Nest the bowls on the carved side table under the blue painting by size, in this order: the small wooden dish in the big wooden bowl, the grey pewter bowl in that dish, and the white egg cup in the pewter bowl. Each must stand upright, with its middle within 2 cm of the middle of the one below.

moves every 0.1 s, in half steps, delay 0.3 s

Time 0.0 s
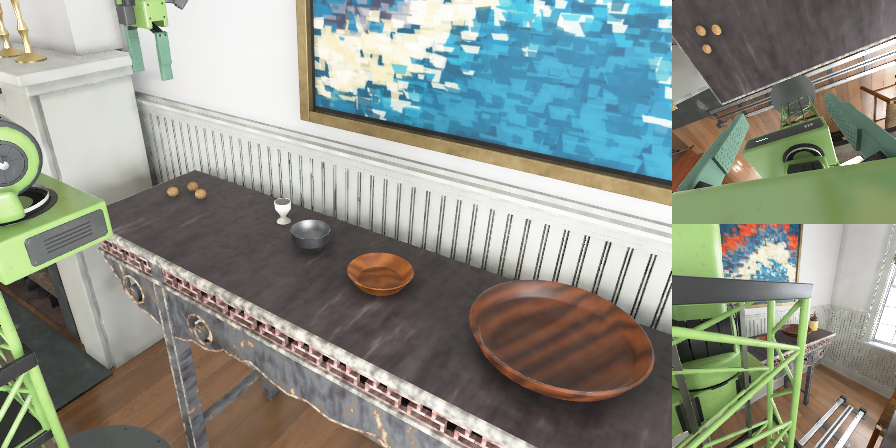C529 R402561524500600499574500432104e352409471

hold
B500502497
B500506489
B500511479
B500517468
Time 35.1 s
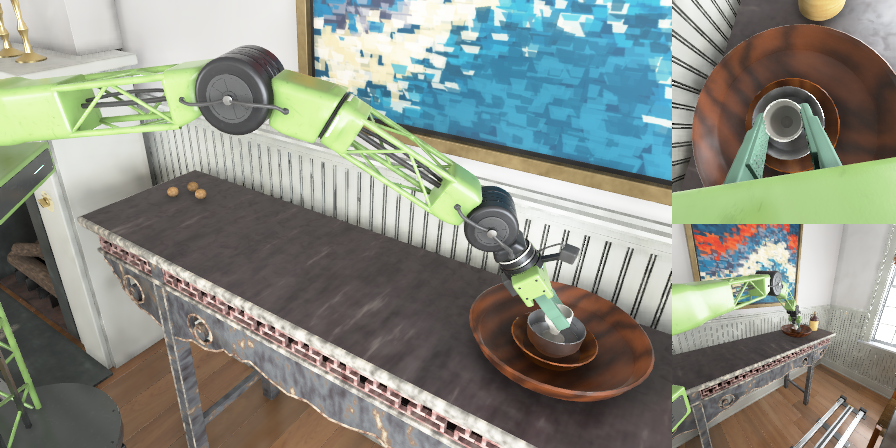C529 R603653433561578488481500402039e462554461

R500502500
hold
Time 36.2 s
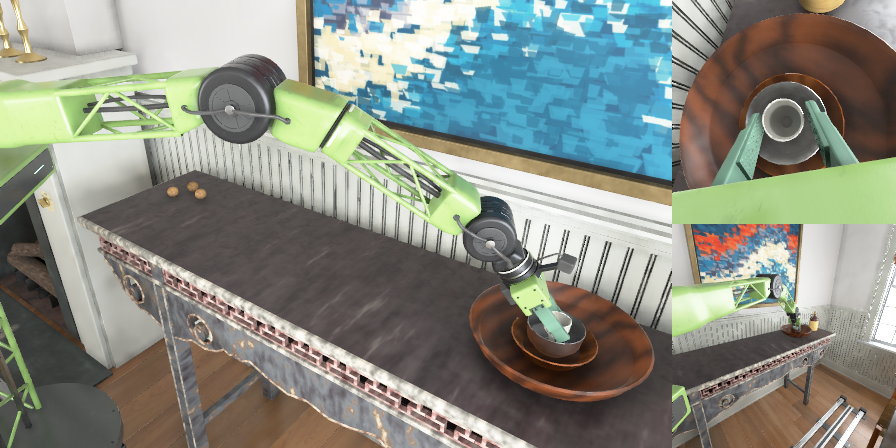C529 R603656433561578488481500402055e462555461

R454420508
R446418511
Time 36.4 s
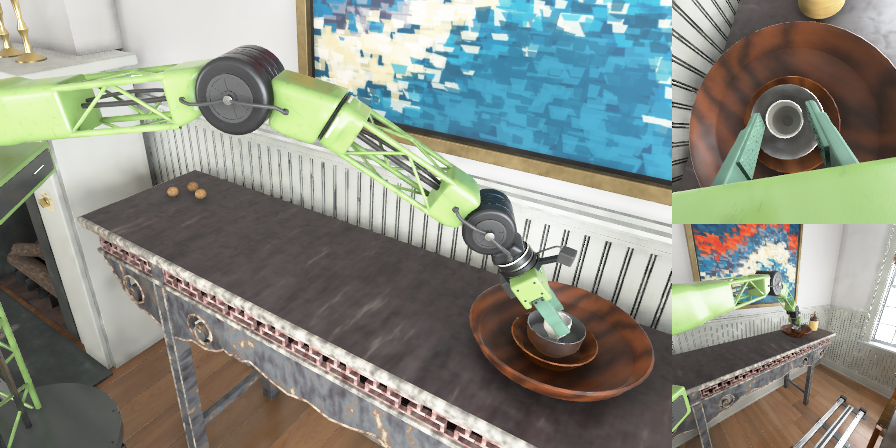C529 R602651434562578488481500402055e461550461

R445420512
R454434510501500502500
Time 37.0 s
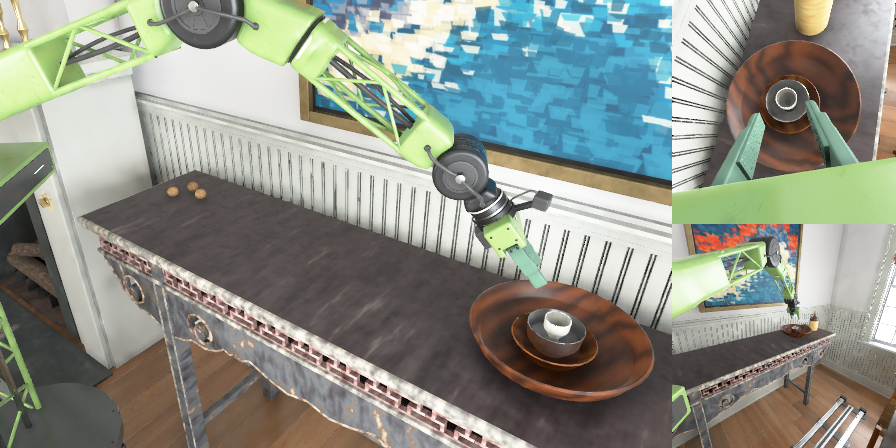C529 R588627436562578488481500402055e452517463

hold
hold
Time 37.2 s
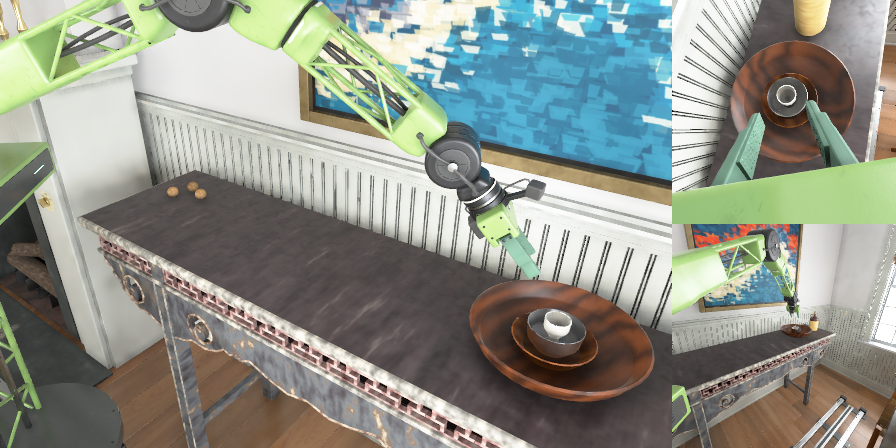C529 R585624437562578488481500402055e450513463

hold
hold
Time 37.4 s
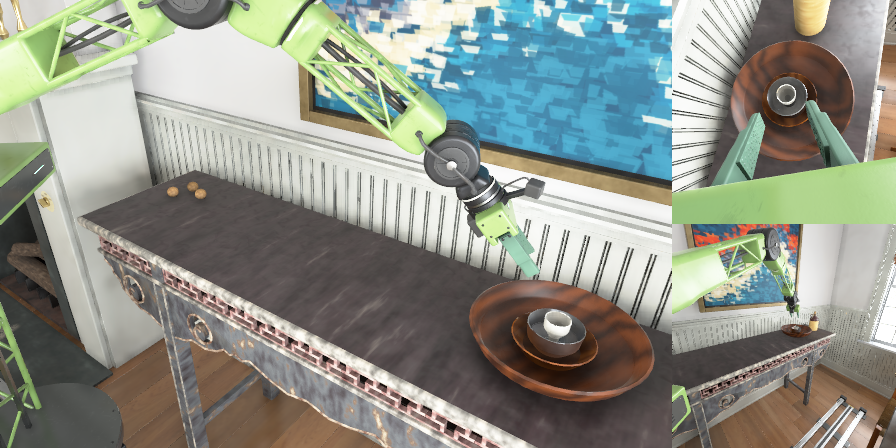C529 R585623437561578488481500402055e450512463

hold
hold
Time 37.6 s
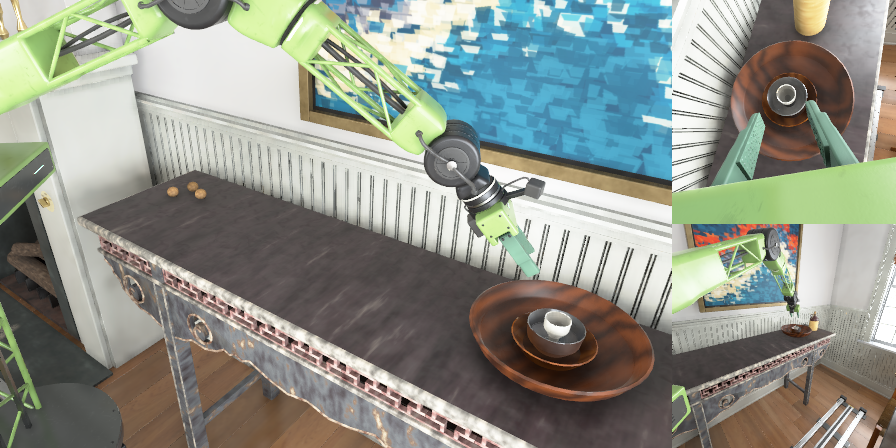C529 R585623437561578488481500402055e450512463

hold
hold
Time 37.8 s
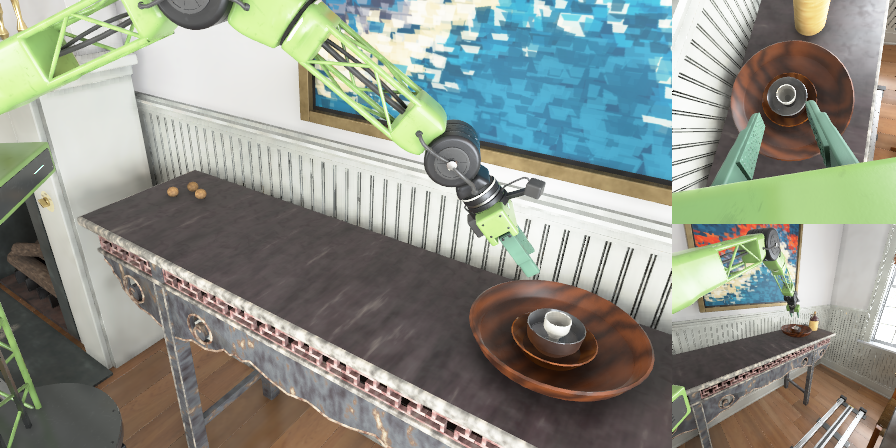C529 R585623437561578488481500402055e450512463

hold
hold
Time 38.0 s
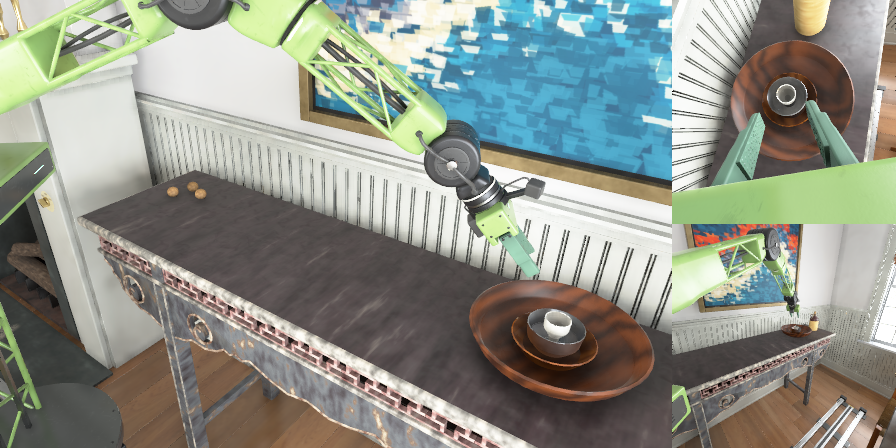C529 R585623437561578488481500402055e450512463

done
